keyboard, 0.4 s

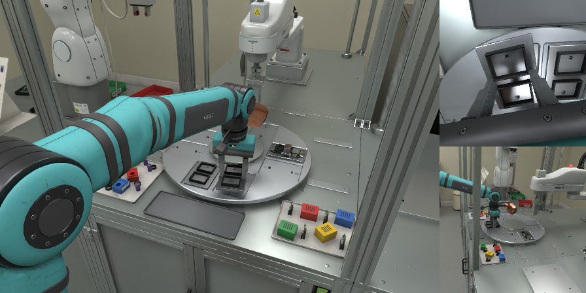R 37 566 745, -1 100 0, -98 -1 19, 52. Base. Camera 647, 0 54 84, 100 0 0

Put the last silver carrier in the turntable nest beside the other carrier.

> d3 w6 e4 x12
